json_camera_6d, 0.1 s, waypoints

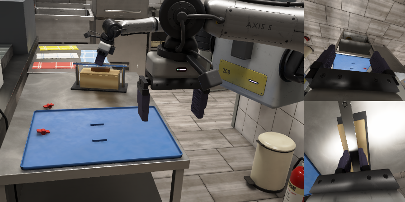R -255 -194 1533, -39 85 35, 0 -39 92, 24. L 35 16 578, -8 92 39, -96 3 -27, 94. Base. Camera 1415, 6 -92 -39
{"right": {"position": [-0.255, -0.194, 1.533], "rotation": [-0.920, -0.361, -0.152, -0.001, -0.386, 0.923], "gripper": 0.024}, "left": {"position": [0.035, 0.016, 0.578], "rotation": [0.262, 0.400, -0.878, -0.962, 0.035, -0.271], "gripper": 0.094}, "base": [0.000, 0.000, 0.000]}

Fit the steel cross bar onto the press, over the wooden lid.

{"right": {"position": [-0.255, -0.187, 1.535], "rotation": [-0.918, -0.364, -0.157, -0.007, -0.381, 0.925], "gripper": 0.000}, "left": {"position": [0.035, 0.016, 0.579], "rotation": [0.262, 0.400, -0.878, -0.962, 0.034, -0.271], "gripper": 0.094}, "base": [0.000, 0.000, 0.000]}
